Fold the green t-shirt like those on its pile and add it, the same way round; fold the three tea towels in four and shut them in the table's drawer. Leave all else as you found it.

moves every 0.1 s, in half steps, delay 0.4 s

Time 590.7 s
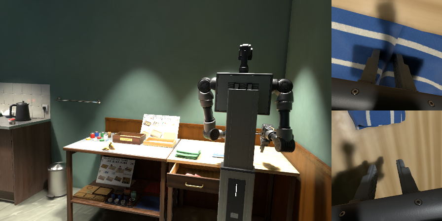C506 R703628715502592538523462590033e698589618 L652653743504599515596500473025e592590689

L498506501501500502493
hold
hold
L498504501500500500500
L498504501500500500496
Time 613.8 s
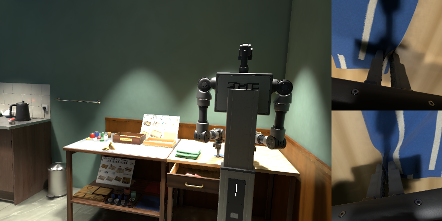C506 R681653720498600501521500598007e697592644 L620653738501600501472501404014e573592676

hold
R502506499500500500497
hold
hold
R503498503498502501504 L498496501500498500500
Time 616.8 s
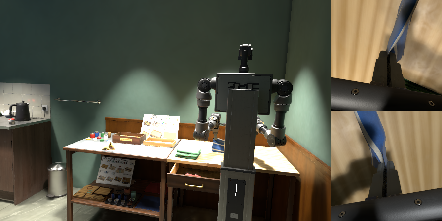C506 R690619746500596528524473593003e703591658 L618619764510596526477528407003e573592688

L503492510
hold
R500500500
hold
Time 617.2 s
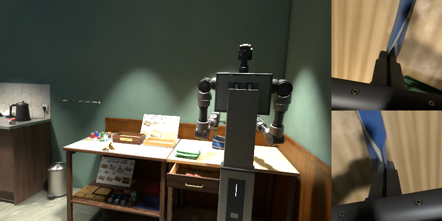C506 R691615753501595532524469592003e703590664 L619615771511595529477531408003e576591693

hold
hold
hold
hold
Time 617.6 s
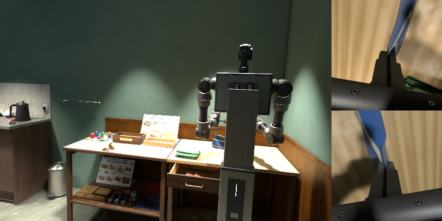C506 R692614754501595533524468592003e703589664 L619614772512595530477532408003e576591694

hold
hold
hold
hold
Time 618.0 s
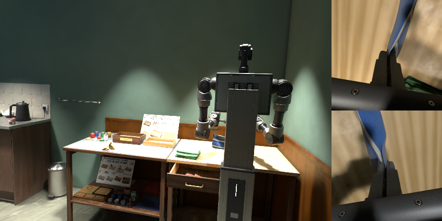C506 R692614754501595533524468592003e703589665 L619614772512595530477532408003e576591694

hold
hold
hold
hold
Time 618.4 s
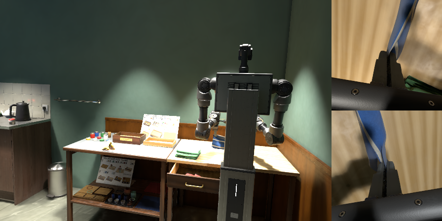C506 R692614754501595533524468592003e703589665 L619614772512595530477532408003e576591694

hold
hold
R499508498 L498510499
R498518494 L495520495
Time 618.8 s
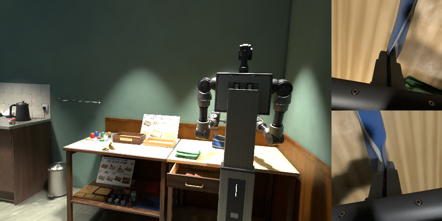C506 R692614754501595533524468592003e703589665 L619614772512595530477532408003e576591694

R497528488502500499500 L493528489502502499500
R495532483504500499500 L492532486504502499500
R494534477504500499500 L491534480504500499500
R493532475504500499500 L491532473504500499500
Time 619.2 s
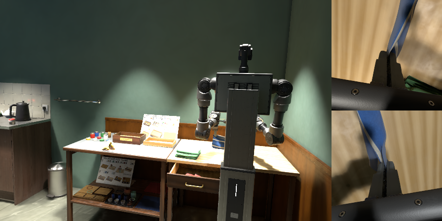C506 R692614754501595533524468592003e703589664 L619614772512595530477532408003e576591694

R493532473504500499500 L492532471504500499500
R492532471504500499500 L495532472506500498500
R492532471504500499500 L493532473
R493532473506500498500 L492532471504500499500
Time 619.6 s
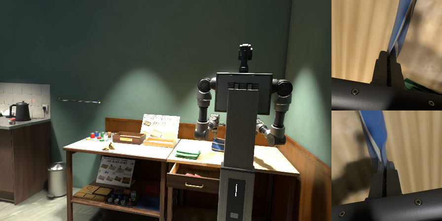C506 R691621751502594534524466591003e704591659 L618621770512594531476533409003e573592688

R493532473 L493532473503500497500
R495532472504500499500 L493532473503500497500
R492532471504500499500 L494532470504500499500
R492532469504500499500e522498472 L492530471506500498500e461494479
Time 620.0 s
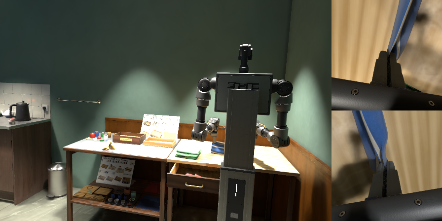C506 R689627745503593537524464590003e708591652 L616628764513593534477536410003e567592682

R492530469504500499500 L490530470506502498500e470494473
R492528469504500499500 L492530469e473494474
R494528470506500498500 L492530469504500499500e463492485
R494528470 L492528471506500498500e469494483
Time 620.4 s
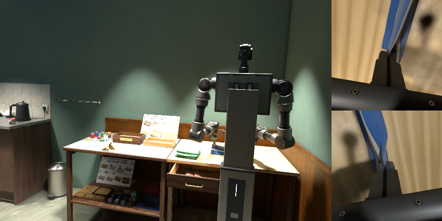C506 R688634739504592539523461589003e714591646 L615634758514592537477539411003e561592676

R492530469504500499500 L492528469506500498500e472494480
R491528467504500499500 L492528469506500498500e477492481
R491526467506500498500 L491526467e478492479
R491524467506500498500 L491524467504500499500
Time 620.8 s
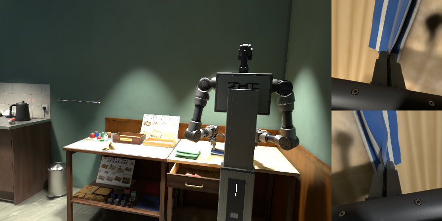C506 R686640733504590542523458588003e719590641 L613640752515591539477542412003e554590672

R491522465 L491520465504500499500
R493516465504500499500 L491518465506500498500
R492512471504500499500 L494514469
R494508479 L494508479504500499500
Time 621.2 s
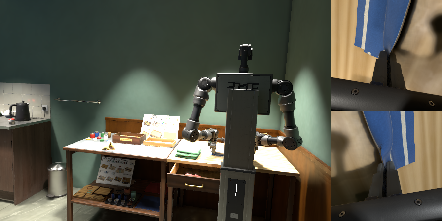C506 R685646727505589545523455586003e723589638 L611646745516589542477545414003e549589668

R497506490 L497504488
hold
hold
R500500500
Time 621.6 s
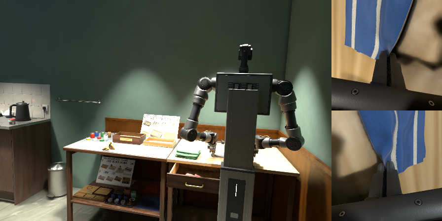C506 R683650720506588548522452585003e725589635 L610650738517588545478548415003e545587663

hold
R499498498502500499510 L500500500499500498510
R500498500500500500505 L500498500498500499504
R500496500501498502505 L500496500498500501507
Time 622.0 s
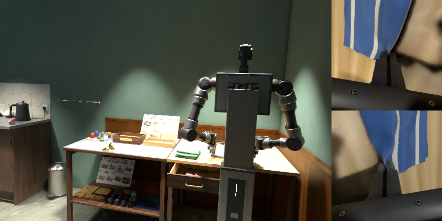C506 R682651719506588548522452585003e725589634 L609651737517587546478549416003e545587661

R501496502 L500496500500500500500
R502496499501498502503 L500496500500500500506
R500496500 L499496498
R499492498498500501500 L499490498498502499500
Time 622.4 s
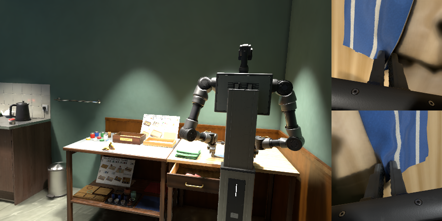C506 R682650718506587548522452585013e725589634 L609650737518587545478548415014e544587661

R497482497497500503500 L498484494495502497500
R499476496497500503505 L498476492495502495504
R500476494495498503500 L498474492495502495500
R498476494495498503500 L500474492495504495500
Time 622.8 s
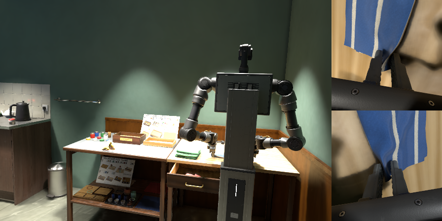C506 R683649718504587549522452585015e726588633 L609650737517587545478548415016e544587661

R498474492495498503500 L498474492495504495500
R499480496 L498480492495502497500
R499490498498500501500 L499488496
R500498500500500500503 L499498498498500501503
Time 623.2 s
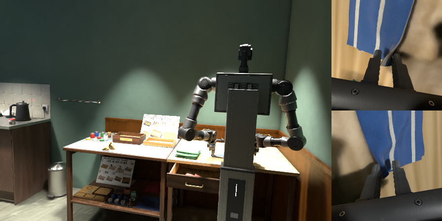C506 R682645718502589546522454586020e727588633 L609645736520588542478546414020e541585661

hold
hold
hold
hold
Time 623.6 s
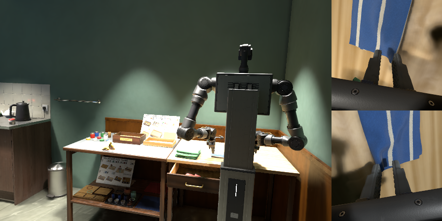C506 R682641716501590544522457588020e728588633 L608641734523589539478544413020e540585660

hold
hold
R505496503498500501500 L503498505495488495503
R510492506496502501503 L508496508492476492507e536510488
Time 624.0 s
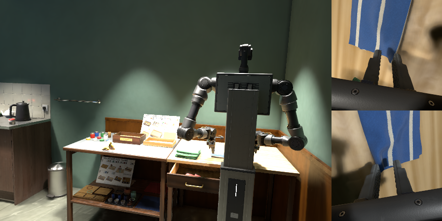C506 R682641716501590544522457587023e728588633 L608641734523590538478543413023e540585660

R512492507496502501500 L509494510490470492500
R512492507496500501504 L508496508488470493503
R512492507496500501500 L507496511487470491500
R512490507496500501500 L509496510487470491504
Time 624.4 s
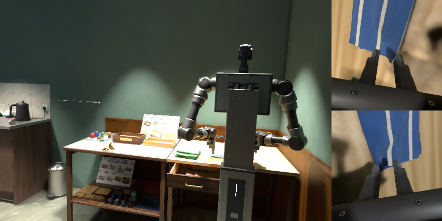C506 R683641717501590543522458588023e728588632 L609641735522590538483542411030e541585660

R512490505496500501500 L509494510488470493500
R512492507496500499504 L509494510488470493504
R512492507 L509496510487470491500
R515492509498502501500 L509496510487470491503
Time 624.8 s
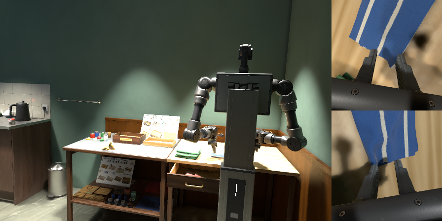C506 R685639718500591541523460589027e724588630 L611640737520592534506534406037e551587657

R514492507496502501500 L509496510490470492500
R514492507 L507496511490470492500
R514490505498500499500 L505500511490470494500
R515492502498500499503 L506506509491468496504
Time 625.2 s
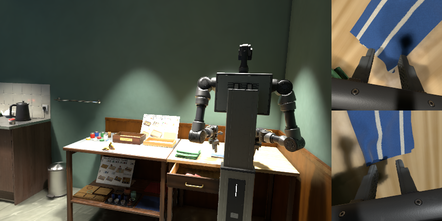C506 R688637720500592538523462590031e720589628 L613639739519593530528524407044e560589656

R517492502 L506508509492468500500
R517494502498500499500 L505510505491468498500
R516494500 L506508507491468498500
R516494500498502499500 L507508504491468498504
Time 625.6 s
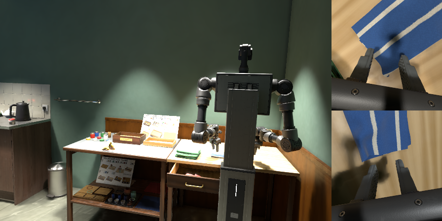C506 R691636721500593536524465590031e713590627 L614639741517595527549516414048e566590659

R516494500 L506506507491468498500
R518492504 L508508506491468498500
R517492502498500501500 L508508506491468498500
R517492502498500499500 L505508505491468498504
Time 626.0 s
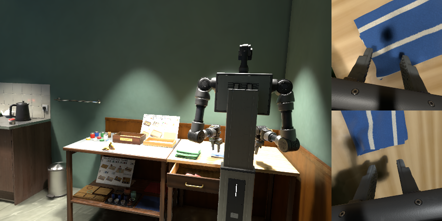C506 R694634721501594535523466591034e710591626 L616641742512596525568511427052e561591668

R515494500 L505508505491468498500
R517494502 L508508506491468498500
R517494502498502499500 L510506506491468498500
R515494500 L507506504493470498500
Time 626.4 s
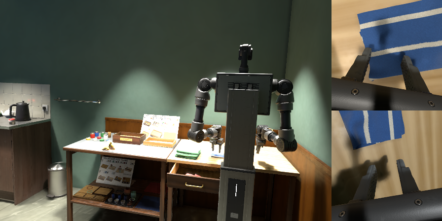C506 R698633721501594534524467591034e705591626 L617642744508597521583506444056e561592676

R511496501 L503504503496482499500
hold
hold
L500500500500500500500
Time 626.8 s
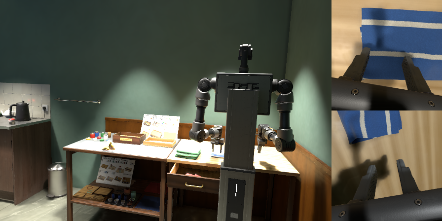C506 R701631722503595533524468592034e703591627 L618644745505598517594502465056e564592680

hold
L501508502
L501520502500498500500
L500528500
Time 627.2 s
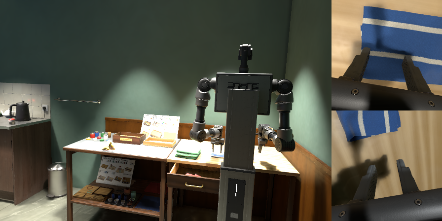C506 R702631722503595532524468592034e703591627 L619644745504599515595501470056e565592682

L500532500500496500500
L500526500
hold
hold
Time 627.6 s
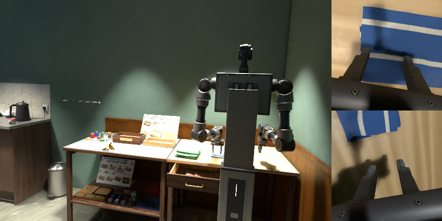C506 R702631722503595532524468592034e703591627 L619647745504599515596501471056e567592681

hold
hold
L500500500
L500502500
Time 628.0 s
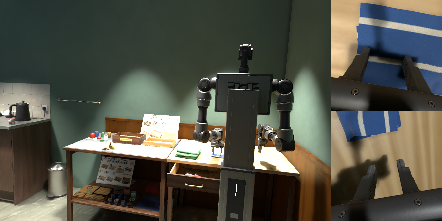C506 R702631722503595532524468592034e703591627 L619651745504599515596501472056e571593677

L500504500
L500504500
L500504500
L500504500
L501504502500500500495
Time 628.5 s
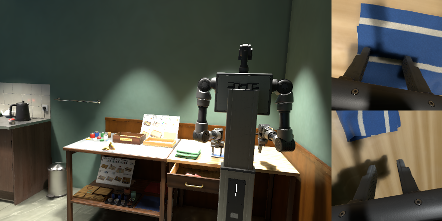C506 R702631722503595532524468592034e703591627 L619651745504599515596501472056e571593677

L501504502
L500506500
L500506500
L500506500500500500494
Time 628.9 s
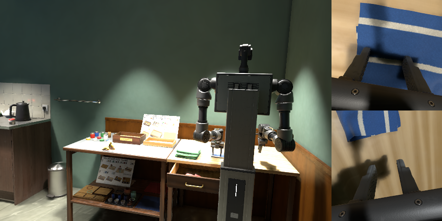C506 R702631722503595532524468592034e703591627 L619652745504599515596501472056e572593677

R500500500 L500504500
L499504498500500500497
hold
L499504498498500501495
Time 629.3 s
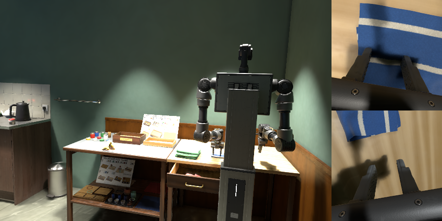C506 R702631722503595532524468592034e703591627 L619653745504599516596501472051e572593677

hold
L500506500499500498494
L500504500
hold
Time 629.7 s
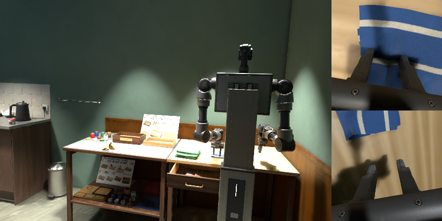C506 R702631722503595532524468592034e703591627 L619653746503599516596501472043e572593677

hold
L500504500500500500494
hold
L499504498500500500497
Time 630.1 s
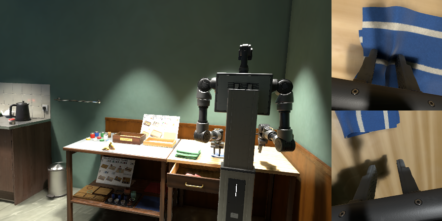C506 R702631721503595532524468592034e703591627 L619653746504599515596501472032e573593677

hold
L499506498498500501495
hold
L499504498500502500494
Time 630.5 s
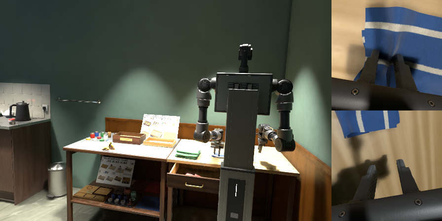C506 R702631721503595532524468592034e703591627 L619653746504599516596501472027e572593677

hold
L500504500500500500497
hold
L498504499498500501496
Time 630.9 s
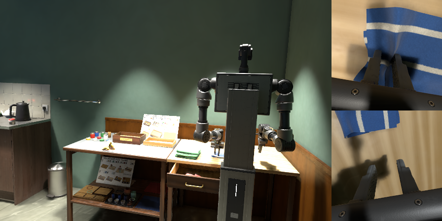C506 R702631721503595532524468592034e703591627 L619653746503599515596501472020e572593677

L498506499
L498506501500500500497
L498504501
hold
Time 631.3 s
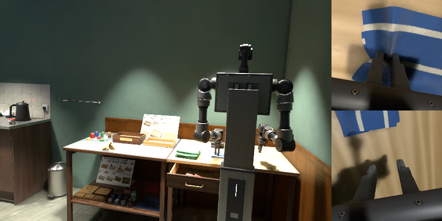C506 R702631721503595532524468592034e703591627 L619653746503599516596501472013e572593677

hold
L498506499500500500497
hold
L498504499
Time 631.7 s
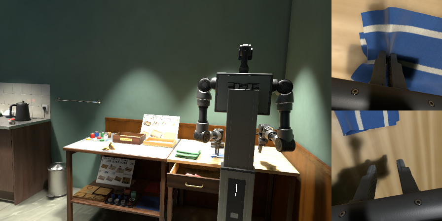C506 R702631721503595532524468592034e703591627 L619653746503599516596501472005e572593677

hold
hold
L498506499498500501504
hold
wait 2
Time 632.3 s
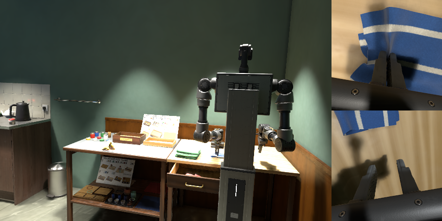C506 R702631721503595532524468592034e703591627 L619653746504599516596501472004e572593677

hold
L498502499500500500510
L498498499500500500518
L500496500
L501492502499500498508
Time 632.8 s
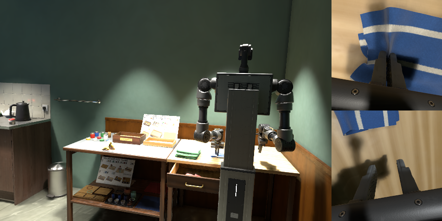C506 R702631721503595532524468592034e703591627 L619653746504599515596501472004e573593677

L503490510498500499500
L505490517498500501509
L504490524498500501500
L505492526498500501500
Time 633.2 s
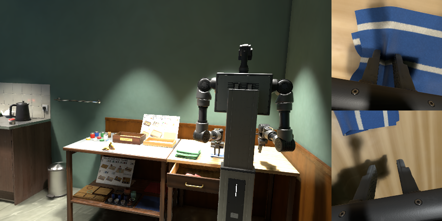C506 R702631722503595532524468592034e703591627 L619652745504599515596501472029e572593677

L505496528496500501500
L508500529
L508502529496500501500
L508500529496500501503
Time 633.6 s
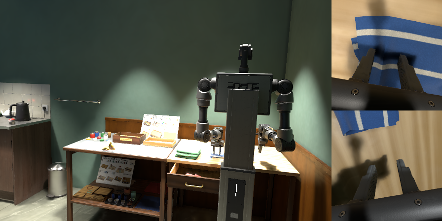C506 R702631722503595532524468592034e703591627 L619650749504599514596500472039e573593680

L506500530
L506502530498500501500
L505506519
L502508508
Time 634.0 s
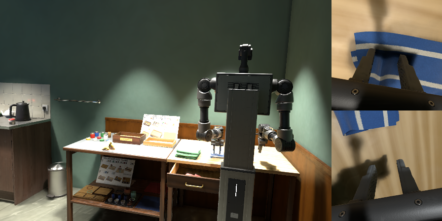C506 R702631722503595532524468592034e703591627 L621650754503599512596500472039e578592685

L500510500
L500510500
L500506500
hold
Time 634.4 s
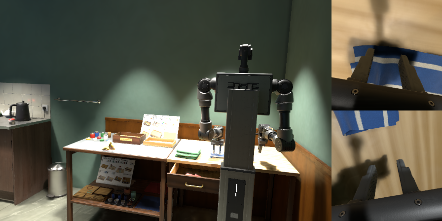C506 R702631722503595532524468592034e703591627 L622651760503599510596500472042e582591689

hold
hold
L500502500
L500504500
